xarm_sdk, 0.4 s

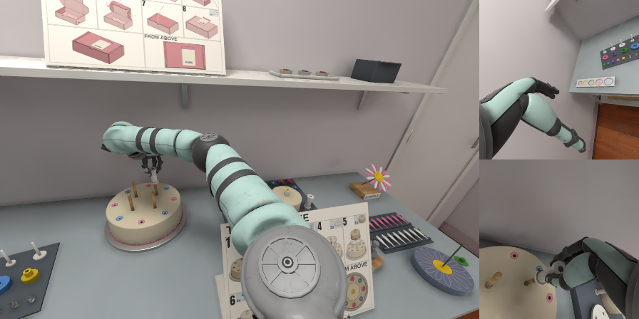R 588 -534 199, 0 -3 -100, 4 -100 3, 12, tips 14 26 105, 20 49 106, 5 51 105. L 408 365 507, 0 0 -100, -100 0 0, 81, tips 13 10 103, 18 -89 104, 3 -90 105. Base. Head -66 27. Camera 78 -84 615, 32 -81 -48, -91 -41 8
right.set_servo_cartesian([588.4, -533.8, 199.0, 178.1, 0.0, 2.2])
right.set_gripper_position(126)
right.move_thumb(14.2, 25.7, 104.8)
right.move_index(19.9, 49.5, 105.5)
right.move_middle(4.6, 51.0, 104.7)
left.set_servo_cartesian([408.4, 364.8, 507.0, -179.8, 0.1, -90.0])
left.set_gripper_position(850)
left.move_thumb(12.7, 10.3, 103.3)
left.move_index(17.8, -89.1, 104.3)
left.move_middle(3.4, -89.5, 105.2)
base.move(0.0, 0.0, 0.0)
head.move(-65.9, 26.8)

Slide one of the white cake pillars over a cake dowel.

right.set_servo_cartesian([588.5, -533.7, 193.3, 178.2, 0.0, 2.2])
right.set_gripper_position(1)
right.move_thumb(14.2, 36.7, 101.8)
right.move_index(19.1, 44.3, 103.9)
right.move_middle(5.3, 46.0, 103.3)
left.set_servo_cartesian([408.2, 364.8, 507.0, -179.8, 0.1, -90.0])
head.move(-65.8, 26.8)
